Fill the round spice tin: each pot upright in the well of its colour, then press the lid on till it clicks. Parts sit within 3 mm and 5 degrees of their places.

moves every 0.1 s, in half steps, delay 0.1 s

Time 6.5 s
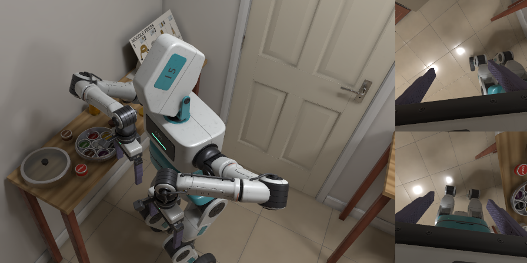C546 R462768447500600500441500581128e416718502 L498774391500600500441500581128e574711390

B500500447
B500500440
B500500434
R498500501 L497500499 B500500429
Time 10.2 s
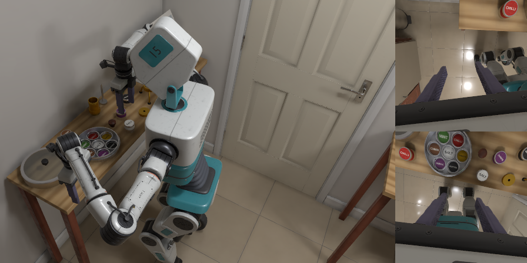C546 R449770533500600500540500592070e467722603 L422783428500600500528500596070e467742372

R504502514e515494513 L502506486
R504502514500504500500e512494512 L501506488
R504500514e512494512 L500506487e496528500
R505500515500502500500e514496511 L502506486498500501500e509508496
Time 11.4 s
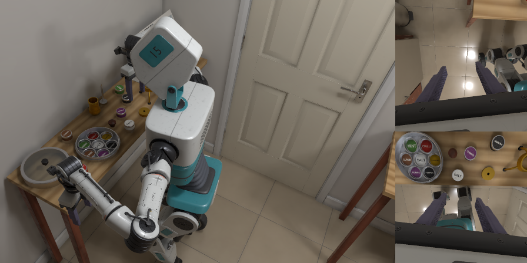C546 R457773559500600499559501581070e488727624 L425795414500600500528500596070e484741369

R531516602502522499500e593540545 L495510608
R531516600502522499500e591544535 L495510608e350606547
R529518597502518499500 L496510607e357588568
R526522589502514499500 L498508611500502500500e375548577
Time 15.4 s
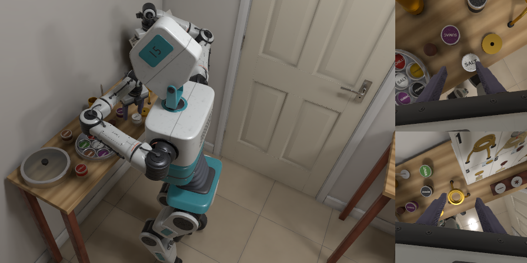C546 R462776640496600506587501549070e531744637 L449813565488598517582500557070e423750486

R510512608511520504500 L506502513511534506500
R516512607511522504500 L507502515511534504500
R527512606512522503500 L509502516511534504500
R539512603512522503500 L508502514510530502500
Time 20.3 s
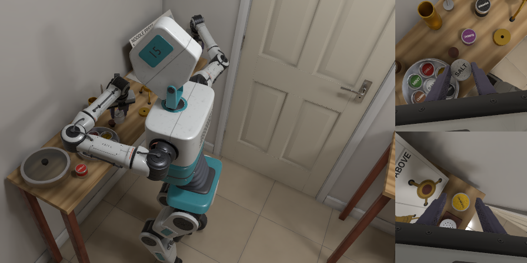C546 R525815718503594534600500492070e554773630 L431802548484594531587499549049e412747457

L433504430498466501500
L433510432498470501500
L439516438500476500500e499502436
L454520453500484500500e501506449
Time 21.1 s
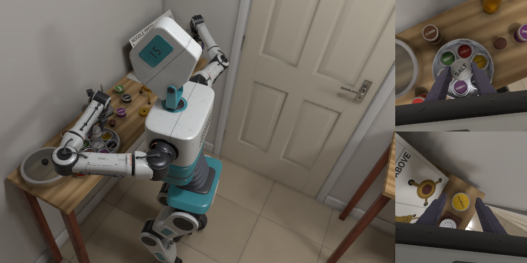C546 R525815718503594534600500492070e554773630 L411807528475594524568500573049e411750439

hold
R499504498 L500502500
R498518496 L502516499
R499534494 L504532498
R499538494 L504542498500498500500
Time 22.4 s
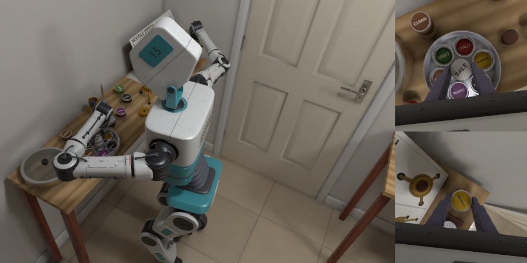C546 R525823717503594534600500492049e556776628 L412822528475594523568500574052e411758439

R500500500500500500492
hold
hold
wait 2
R500478500e494502501 L500480500
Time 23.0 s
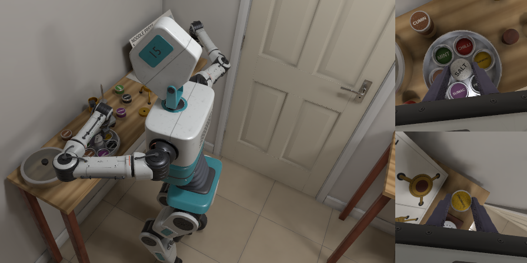C546 R525823717503594534600500492049e556776628 L412822527475594523568500574054e411758439

R499452498 L498460496
R491428491 L495446480497498499500
R483414477502500499500 L492446459496492495516
R466416460 L486464436491484491500
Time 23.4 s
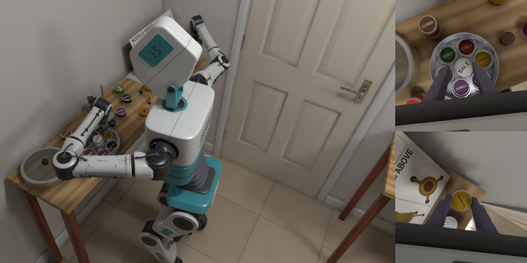C546 R523809715503594535600500492049e555773630 L411812523476595521566500576054e411753435

R452432443500498500500 L482486418489480485500e511482451
R441456430500496500500 L481496416487476482500
R435478422498496501500e512490497 L483500420487474482500
R434494418498496501500e518478496 L486502421489476481500
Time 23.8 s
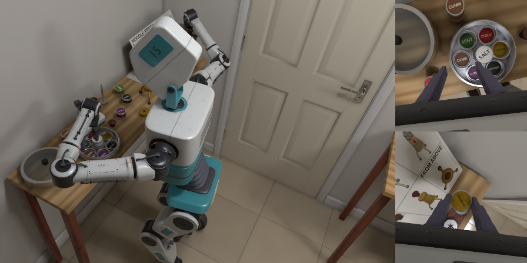C546 R511798700502593536600500494049e556772629 L407810505485598509551500586070e414751424

R433500416498494501500e516474497 L486504421489476481500
R432502415498494501500e503486501 L484510422490478483500
R430502415498494501500e492494506 L485516428492482486500
R430502415498494501500e484494509 L488522446495488489500
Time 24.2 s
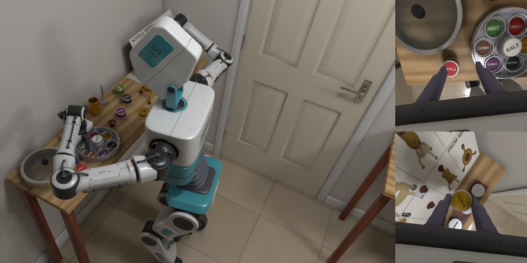C546 R497798682501593536600500498049e557768629 L404812489497600501537500593070e417752414

R434502414498494501500e481490511 L494524468497494495500
R434502414496492502500e475484513 L496514486
R436504413496492500500e470480516
R438502412498494501500
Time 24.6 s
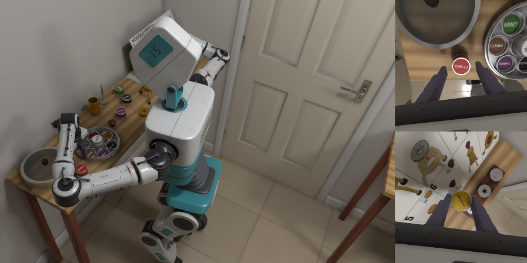C546 R483799663499594535600500503049e552765632 L403815484500600500534500594070e419754411

R438500414498494501500
R445502418498492501500
R449502422498492501500
R452502425498494501500
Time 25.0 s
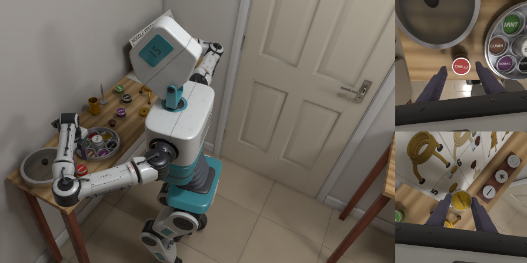C546 R471799646497594535600500508049e543757636 L403815484499600500534500594070e419754411

R454500429498494501500
R453500427498494501500
R453500421498494501500
R452500414498494501500e426454501
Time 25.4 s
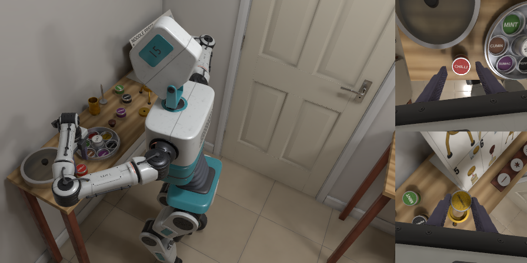C546 R460799629496594535599500512049e530749638 L403815484499600500534500594070e419754411

R448500410498492501500e415444493
R449500407500492500500
R450500406500492500500
R452500405498492501500
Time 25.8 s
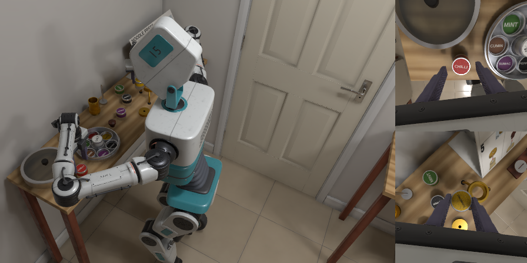C546 R449799609494593535598500518049e509738635 L403815484499600500534500594070e419754411

R452500405498492501500
R452500405498494501500
R454500404498494501500e410466447
R456502404498494501500e413470441
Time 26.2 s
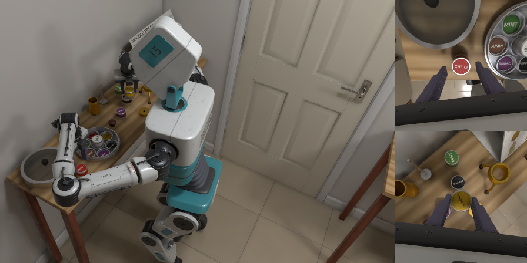C546 R439799588493594534597500523049e488730625 L403815484499600500534500594070e419754411

R456504404498494501500e417478435 L502500499
R456506404498494501500
R458506403498494501500
R459508402498494501500
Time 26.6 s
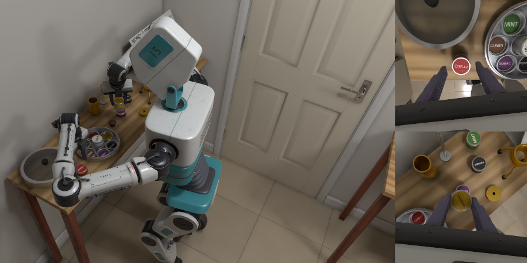C546 R430800566491594534596499526049e470727610 L403815484499600500534500594070e419754411

R460512404501494502500
R461518410
R466522421498496501500
R476526443
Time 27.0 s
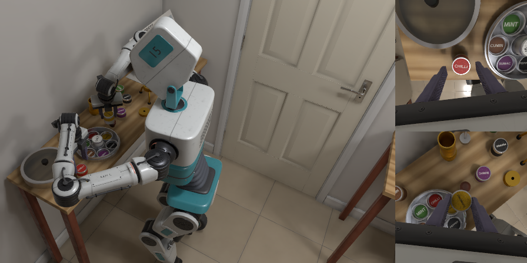C546 R421804546490594534596499529049e457729592 L403815484499600500534500594070e419754411

R485526467
R494518487
hold
R500500500
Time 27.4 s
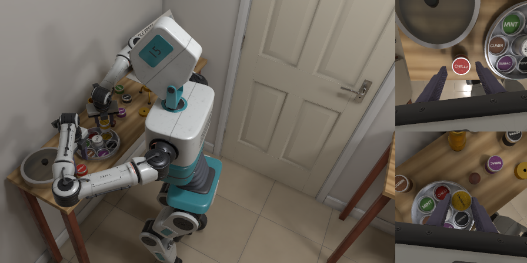C546 R419808542490594533595500530049e454731588 L403815484499600500534500594070e419754411

hold
R500502500 L500504500
R501514497e498500496 L500518500499500498500
R501530497 L502534499
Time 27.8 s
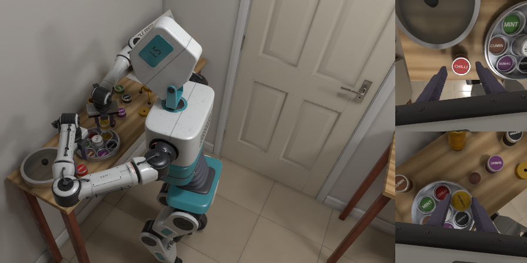C546 R419808542490594533595500530049e454731588 L403816484500600500534500594070e419754411

R499540498 L502536499
R500542500 L500530500500500500473
R500534500 L500518500
R500526500 L500508500
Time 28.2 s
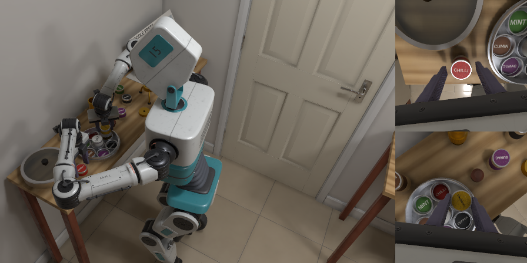C546 R419818542490594533595500530049e453735587 L403823484500600500534500594057e419757411

R502520499
R500518500500500500510 L500502500
R500512500500500500505
R500506500 L500502500500500500493
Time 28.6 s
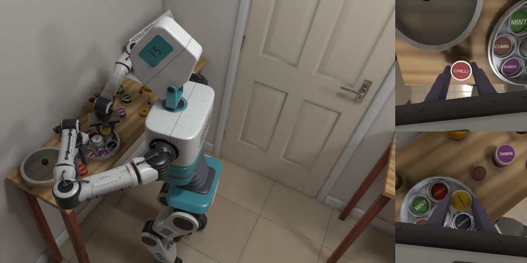C546 R419822542490594533595500530049e452737587 L403823484500600500534500594049e419757411

R500502500
hold
hold
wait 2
R500478500 L500482500
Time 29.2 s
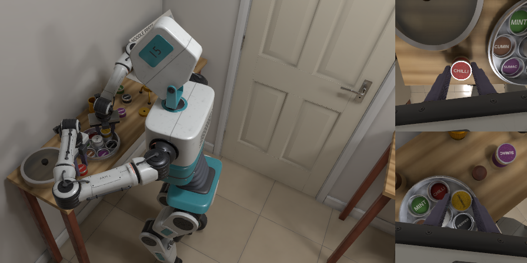C546 R419822542490594533595500530054e452737587 L403823484500600500534500594049e419758411

R501454502 L501460502501500502500
R500434515498498501500 L500436515
R502428534497494499516 L500426529
R501448565495488498500 L500430553
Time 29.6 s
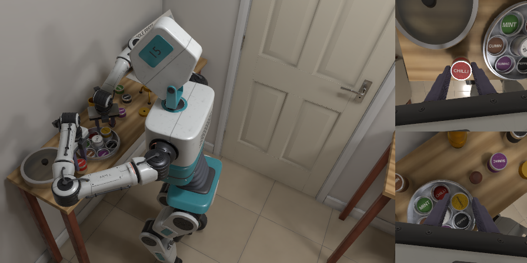C546 R420809545489594532595500532054e456731592 L403811487500600500534500594049e417753414

R502478591492482497500 L500446572e476466573
R503494602489476496500 L499466589e477474583
R505500601489472494500 L500482595e481480588
R505502601490468492500 L499492597
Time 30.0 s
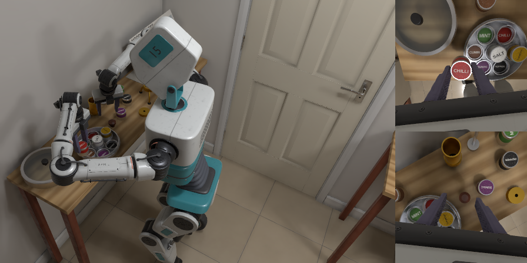C546 R420806566487597522588501548070e470733614 L403802505500600499534501594049e412747432

R505502601490468492500 L499498597
R504500599490468492500 L499502597
R503500598491466489500e567518546 L500506595
R504502599491466489500 L501510588
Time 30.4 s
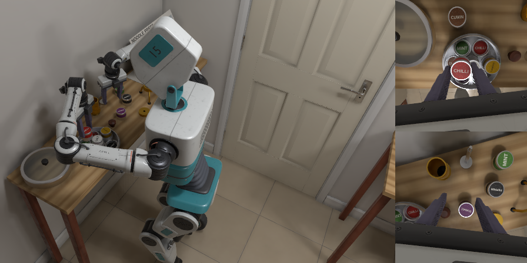C546 R421806588490599510573501568070e487738628 L403803527500600499534501594049e412746453

R505504601491466489500 L499514580
R506510603493468490500 L500518557
R505514601495472489500 L500522533
R504518595496476491500 L498514514
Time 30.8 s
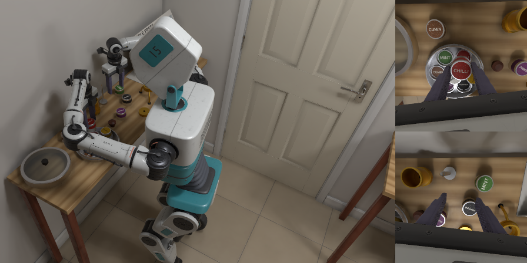C546 R422808611496600502555501583070e496743633 L403807540500600500534501594049e414748466

R503524584497480495500
R503530560501488497500
R502532532501494497500
R500520513
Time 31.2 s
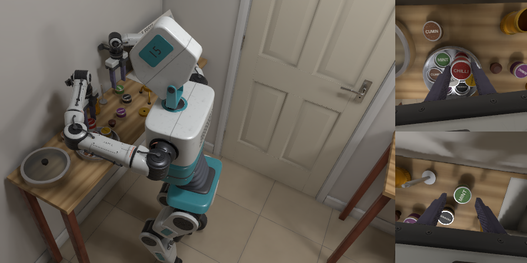C546 R423814624500600499547501589070e498747634 L403807540499600500534500594049e414748466

hold
hold
hold
hold
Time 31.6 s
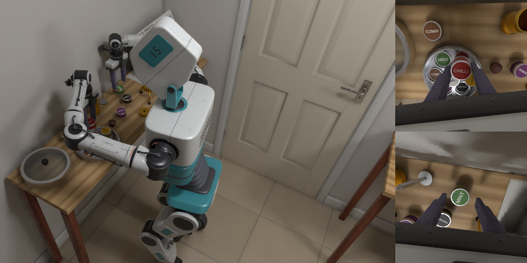C546 R423815625500600500546500589070e497747634 L403807540500600500534500594049e414748466

R498516496e497498499 L503516501
R499532494 L503534501501498497500
R498536496 L503544501
R499530498501500502473 L500544500e498514496
